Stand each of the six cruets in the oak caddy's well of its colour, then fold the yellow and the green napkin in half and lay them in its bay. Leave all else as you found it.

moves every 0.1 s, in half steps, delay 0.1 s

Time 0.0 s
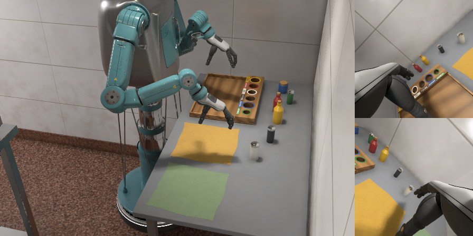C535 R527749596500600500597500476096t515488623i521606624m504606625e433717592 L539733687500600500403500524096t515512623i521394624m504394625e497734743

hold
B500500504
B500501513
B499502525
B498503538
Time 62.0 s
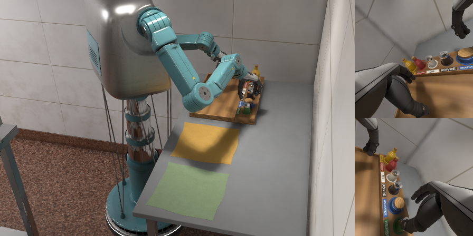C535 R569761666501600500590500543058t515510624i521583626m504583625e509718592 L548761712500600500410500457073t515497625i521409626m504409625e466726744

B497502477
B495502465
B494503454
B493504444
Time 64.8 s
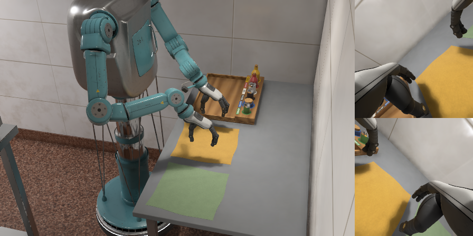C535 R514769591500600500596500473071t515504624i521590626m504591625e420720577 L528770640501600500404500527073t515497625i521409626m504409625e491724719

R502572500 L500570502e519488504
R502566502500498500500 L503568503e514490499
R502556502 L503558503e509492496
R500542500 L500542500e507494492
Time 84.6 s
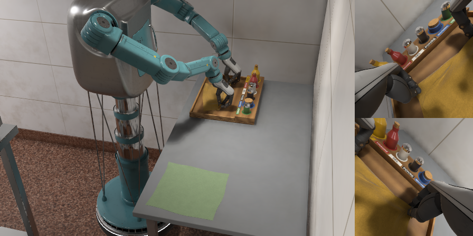C535 R542781679480598506594521473000t513540623i520550626m503552624e478708632 L555781728480598506406479528000t511453621i520457623m504442625e498705786

hold
hold
hold
R502488500500500498500 L500484500500500498500
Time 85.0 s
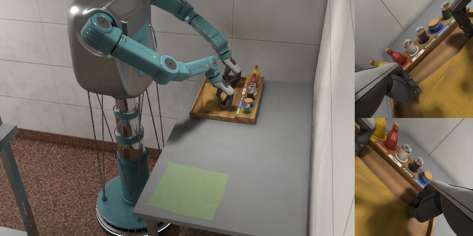C535 R541781679480598506594521473000t513540623i520550626m503552624e478708632 L555781728480598506406479528000t511453621i520457623m504442625e498705786

R504472499499500494500 L502466500499500494500
R506454499496500491500 L506446499496500491500
R508442498496500489500 L509434496496500489500
R513436495495500487500 L515426495495498485500
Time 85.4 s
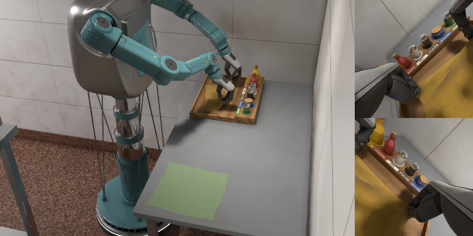C535 R543773678486599504595514473000t513540623i520550626m503552624e480707628 L556771728486599504405485528000t511453621i520457623m504442625e498701789

R521436493494500483500e516476478 L521424493494498483500
R531438491494500481500 L529428492494500483500
R537442490494500481500 L537432490494500483500
R539448490494500483500 L538438488494500483500e511482502
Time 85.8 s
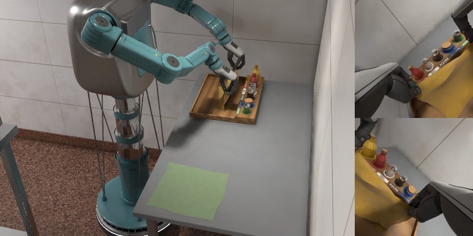C535 R550758676501600499596499472000t513539623i520550626m503552624e483702624 L564755725500600499404500528000t511453621i520457623m504442625e498697792

R535452491494500483500t505524490 L537442490496500482500
R529460492497500486500 L529454492497500484500
R519472494498500490500 L521468493497500488500
R512486497i498480490 L512482497
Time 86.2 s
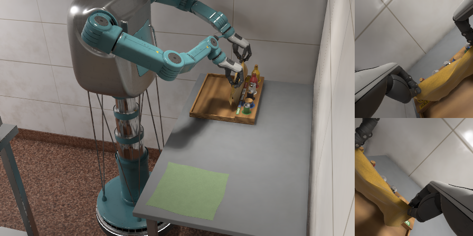C535 R556751675509600497596490472000t513540623i520550626m503552624e484699623 L569746724510600498404510528000t511453621i520457623m504442625e500695792

hold
hold
hold
hold
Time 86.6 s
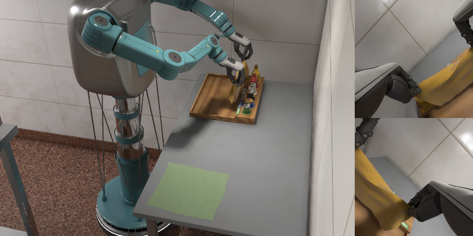C535 R556751675510599497596490472000t514540623i523550626m503552624e485699623 L570745724510599497404511528000t511453621i520457623m504442625e500694792

hold
hold
hold
hold
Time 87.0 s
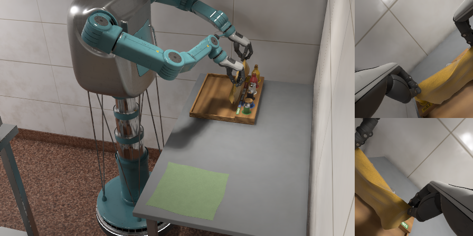C535 R556751675510599497596490472000t514540623i523550626m503552624e485699623 L570745724510599497404510528000t511453621i520457623m504442625e500694792

hold
hold
hold
hold
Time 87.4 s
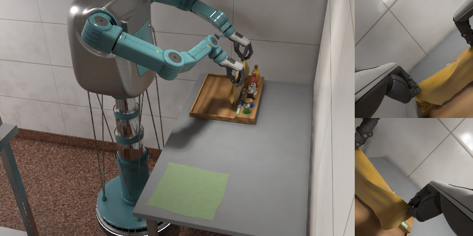C535 R556751675510599497596490472000t514540623i523550626m503552624e485699623 L570746724510599497404510528000t511453621i520457623m504442625e500694792

hold
hold
hold
hold
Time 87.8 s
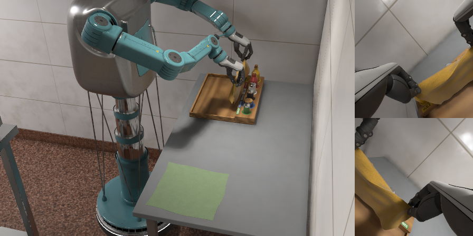C535 R556751675510599497596490472000t514540623i523550626m503552624e485699623 L570746724510599497404510528000t511453621i520457623m504442625e500694792

hold
hold
R494514501499500496500 L492514502497500497500
R488530503496498493500 L482530504496498493500
R481546506496498489500 L471544506496498491500
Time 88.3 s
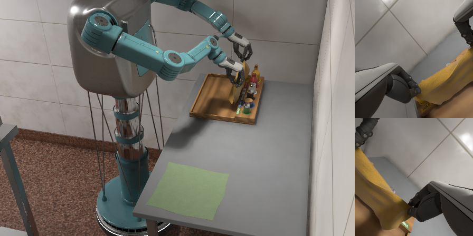C535 R555754675512599496595487473000t514540623i523550626m503552624e484701623 L568748724513599496405513527000t511453621i520457623m504442625e498696793

R473552508496496489500 L463552508496496489500
R467554509498496490500e483528496 L457556511498496490500
R465550509498494492500e483526496 L456556514498496492500
R463546510498494492500e475536497 L456554514498494492500
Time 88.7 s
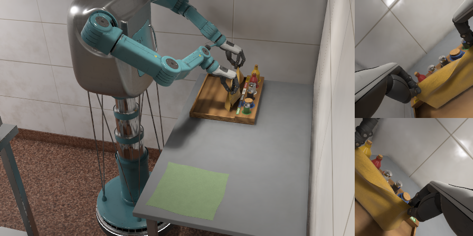C535 R548766677520598494595479477000t514540623i522550626m503552624e480707623 L559761726520598494405521524000t511453621i520457623m504442624e491700796

R460544513499494494500e467542501 L454552514498494492500
R458542513499494496500e467538501 L450550513499494496500
R459538511499494496500e467536501 L450548513500494498500
R457536511500494498500e465536499 L448548515500494498500
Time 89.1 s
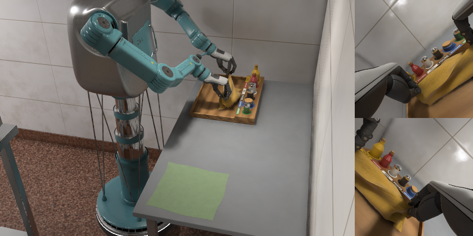C535 R541773679524597494595476481000t514540623i522550625m503552624e473715623 L550770729523597495405524520000t511453621i520457623m504442624e483704798

R454534514500494500500e467532499 L446546516500492500500
R452530514500494502500e467530499 L446542516500494502500
R454526514501494504500e465530499 L448536515501494504500
R461520510501496506500e473524500 L456528514501496506500
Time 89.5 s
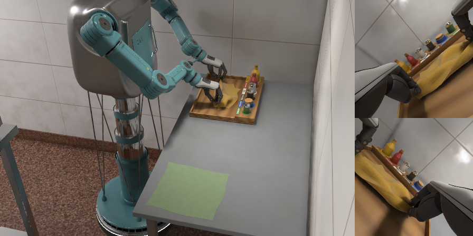C535 R531780682523597496596477485000t514540623i522550625m503552624e466721623 L539779732523597496404523515000t511453621i520457623m504442624e477707799

R471512508 L467520509501498506500
R485508505 L483510506
hold
hold
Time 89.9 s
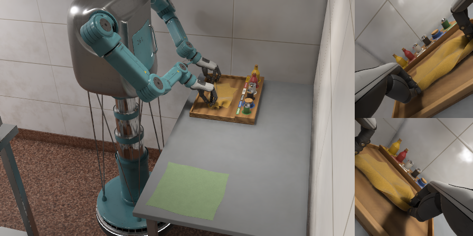C535 R527782683521598496597479486000t514540623i522550625m503552624e464723623 L534781734520598496403521514000t511453621i520457623m504442624e475707800

hold
Lt506488495i499509496m500506498
L502500500500502500500t505500500i500496501m500501499
Lt504514503i501484502m500494500
L500498500t504518504i501480502m500492501
L498488500503500503500t505519503m500492501
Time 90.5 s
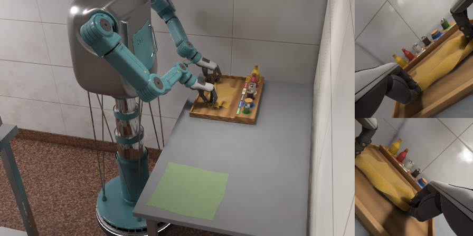C535 R527782683521598496597479486000t514540623i522550625m503552624e464723623 L534781734520598496403520515012t514466624i521442625m504436625e475706800

L496480501506502507500t502510502m500496501
L502474502506504511500i500496500m500499500
L513474503509506512500
L532478505510506516500t500499500
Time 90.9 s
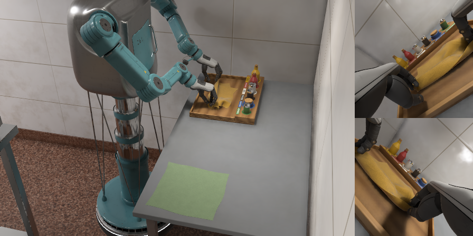C535 R527782683521598496597479486000t514540623i522550625m503552624e464723623 L535776734514599500403513519023t515473625i521435625m504434625e479703801

L544486507512508518500
L552496505512508518500
L550504504512508518500
R500500498 L544506505509508514500e537496480
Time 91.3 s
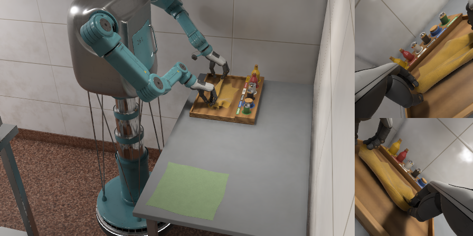C535 R527781683521598496597479486000t514540623i523550626m503552624e464723623 L545775736499600509403497525022t515472625i522435625m504434625e487701798

L534506505506506511500
L519504504i499499500
L507502503502500502500i499498500m500501500
hold
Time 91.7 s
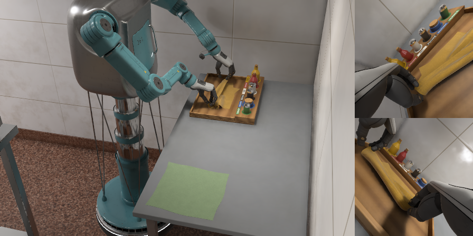C535 R527781683521598496597479486000t514541623i523550626m503552624e464723623 L549776736496599512404493528022t515472625i521436625m504433626e490701796

Li499497501
hold
R498502500 L494502499i499497501m500502499
R494502501i496480491 L480506494i500497501m500503499
R490500500 L467510491
R486500503 L457512491i500497500
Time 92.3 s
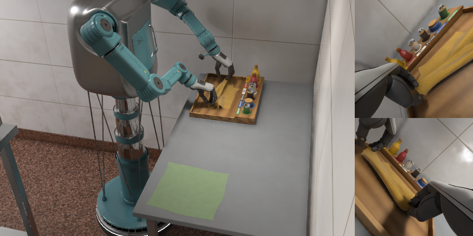C535 R526781683521598496597479486000t513540624i522549625m503552624e463724623 L545777735496599512404493527022t515472625i521434626m504435625e489702796

R484500503t505524489m501494497 L454512494
R485500505 L453512500i500500499m500499500
R489500504 L456512505i500502500
R491500504 L462510506
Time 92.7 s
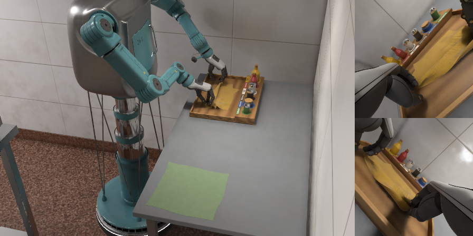C535 R524781684521598496597479486000t513540624i522549625m504552624e462725623 L537779734496599512404493527022t515472625i521433625m504436625e485703798

R494502501 L475506505
L488502503
R500500500 L496502501
R500500500
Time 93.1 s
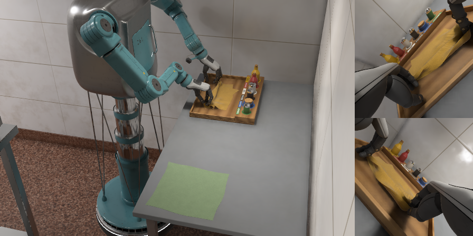C535 R523782685521598496597479486000t513540624i522549625m504552624e462725623 L532781735496599512404493527022t515472625i521435626m504435625e484702799

hold
Li500493500
Li500490501
Li500489501
Li500488501
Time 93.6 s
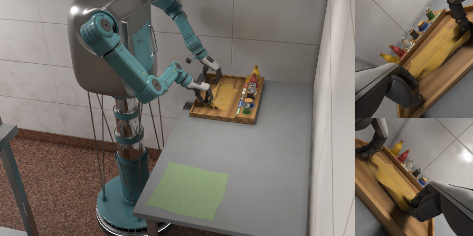C535 R523782685521598496597479486000t513540624i522549625m504552624e462725623 L532781735496599512404493527026t515472625i521426626m504435625e484702799

Li500489500
Li500490499
Li500491499
hold
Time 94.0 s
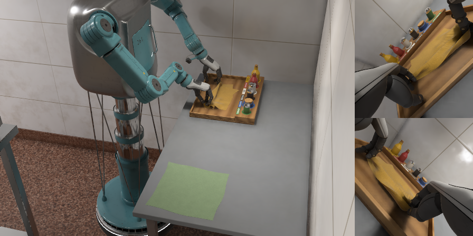C535 R523782685521598496597479486000t513540624i522549625m504552624e462725623 L532781735496599512404493527033t515472625i521413626m504435625e484702799

hold
hold
hold
L501484504501500506500
L503468505503498514500
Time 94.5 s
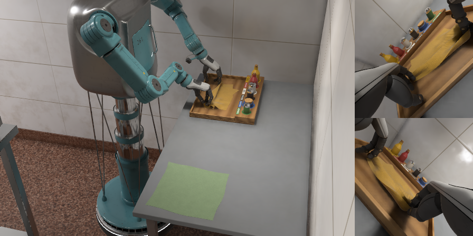C535 R523782685521598496597479486000t513540624i522549625m504552624e462725623 L532779735495599512404492527034t515472625i521410626m504435625e484702799

L520464506506498517500
L538472504507498521500
L555482500507498523500
L565490496507498523500
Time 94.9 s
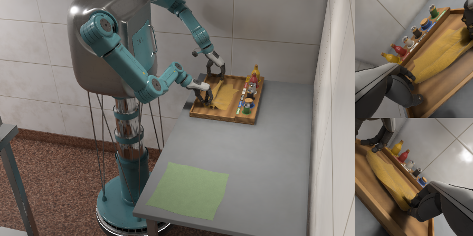C535 R523782685521598496597479486000t513540624i522549625m504552624e462725623 L540773736478596517406475524034t515472625i521410626m504435625e491700796

L558496496506498519500
L544498497505498513500
L524498499502500508500
hold
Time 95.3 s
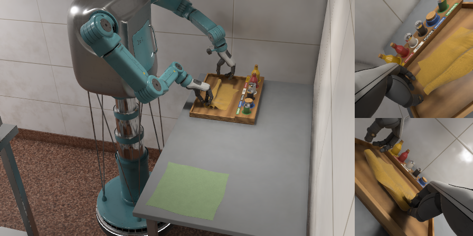C535 R523782685521598496597479486000t513540624i522549625m504552624e462725623 L548773736469593519409466523034t515472625i521410626m504435625e497702790

hold
hold
L500504500500506500500
L500506502502510500500
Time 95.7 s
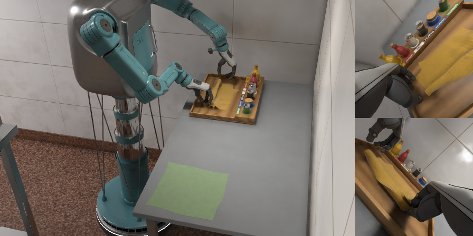C535 R523782685521598496597479486000t513540624i522549625m504552624e462725623 L548773736470593519409466525034t515472625i521410626m504435625e497702790

L502508502502514498500
L502510502500516498500
L503510503500518500500
L503510503500518500500
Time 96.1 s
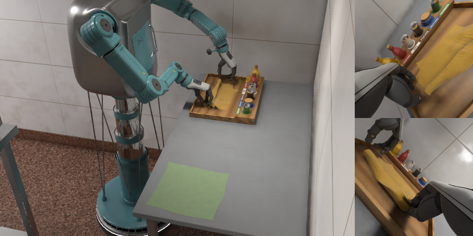C535 R523782685521598496597479486000t513540623i522549625m504552624e462725623 L548775737473593523413466535034t515472625i521410626m504435625e497701790

L503510503500518500500
L500510502500518500500
L502510502500518500500
L502510502500516500500
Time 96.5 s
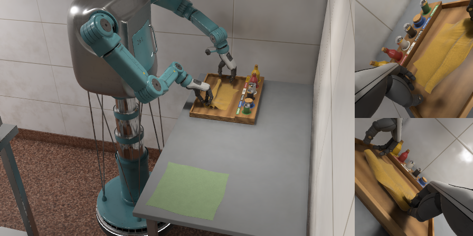C535 R523782685521598496597479486000t513540623i522549625m504552624e462725623 L549777737476593527418466546034t515472625i521410626m504435625e497701790

L502518502500510500500
L500524502500504500500
L500518500
hold
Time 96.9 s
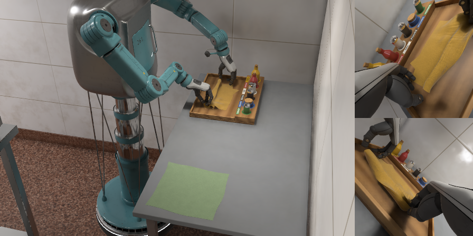C535 R522782685521598496597479486000t513540623i522549625m504552624e462725623 L550780737478594527420466550034t515472625i521411626m504435625e497702789

Li501497499
Li501496499
R500500500 Li502494498
Li501496500
hold
Li500499501
Li500500501
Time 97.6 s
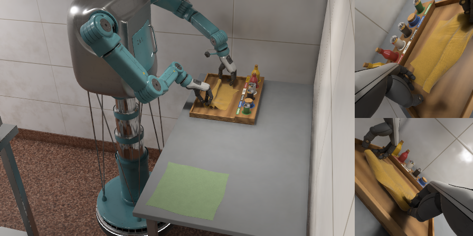C535 R522782685521598496597479486000t513540623i522549625m504552624e462725623 L549780737478594527420467550035t515472625i521409625m504435625e497702789

L505504497i499500501e507496494
L512504489
L517504484i499497500
L519504482i500493498
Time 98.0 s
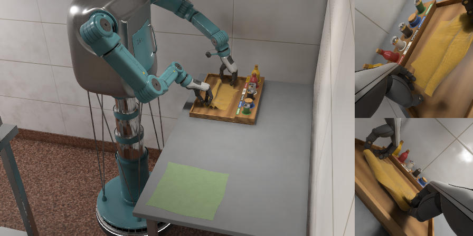C535 R522782685521598496597479486000t513540623i522549625m504552624e461725623 L552780735478594527420467550033t515472625i520413626m504435625e499703787

L521502483i501494498
L521502483i502494498
L521502483i503494498
L519502482i501498500
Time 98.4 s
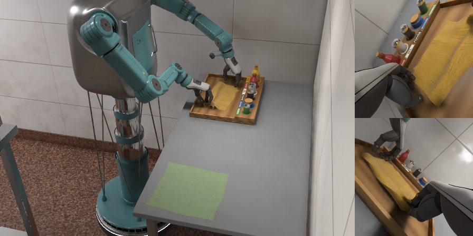C535 R522782685521598496597479486000t513540623i522549625m504552624e461725623 L556780732478594527420466550035t515472625i521409624m504435625e502704783

L514502487i500499501
Li499501501
hold
hold
